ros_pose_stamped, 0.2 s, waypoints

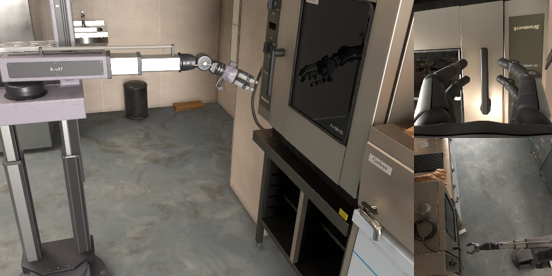R 143 943 1117, 11 90 -41, -99 12 0, 54, tips 18 -35 146, 18 35 147, -18 35 147, -18 -35 146. Camera 1693 215 1656, -85 29 -43, 31 95 3
pose: {position: {x: 0.1431, y: 0.9431, z: 1.1171}, orientation: {x: -0.558, y: 0.629, z: 0.358, w: 0.406}}
gripper: {position: 0.0541}
thumb: {thumb_x: 0.0184, thumb_y: -0.0354, thumb_z: 0.1463}
index: {index_x: 0.0184, index_y: 0.0348, index_z: 0.1465}
middle: {middle_x: -0.0184, middle_y: 0.0348, middle_z: 0.1465}
ring: {ring_x: -0.0184, ring_y: -0.0351, ring_z: 0.1465}

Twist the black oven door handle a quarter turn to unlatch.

pose: {position: {x: 0.1487, y: 1.0075, z: 1.1169}, orientation: {x: -0.558, y: 0.632, z: 0.358, w: 0.400}}
gripper: {position: 0.0386}
thumb: {thumb_x: 0.0184, thumb_y: -0.0276, thumb_z: 0.1463}
index: {index_x: 0.0184, index_y: 0.0254, index_z: 0.1456}
middle: {middle_x: -0.0184, middle_y: 0.0254, middle_z: 0.1456}
ring: {ring_x: -0.0184, ring_y: -0.0258, ring_z: 0.1455}
